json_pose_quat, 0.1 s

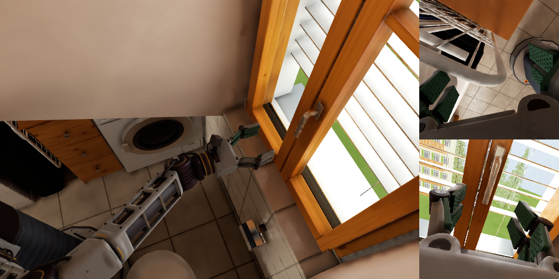R 617 -758 1406, 72 -70 -1, -70 -72 0, 76. L 545 440 1139, 0 0 -100, 0 -100 0, 112. Camera 211 -797 2160, 42 20 -88, 40 -92 -2
{"right": {"position": [0.617, -0.758, 1.406], "rotation": [0.267, 0.658, -0.266, 0.652], "gripper": 0.076}, "left": {"position": [0.545, 0.440, 1.139], "rotation": [0.000, 1.000, 0.000, -0.002], "gripper": 0.112}}

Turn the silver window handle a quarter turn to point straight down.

{"right": {"position": [0.617, -0.759, 1.408], "rotation": [0.267, 0.659, -0.266, 0.651]}, "left": {"rotation": [0.000, 1.000, 0.000, -0.001]}}
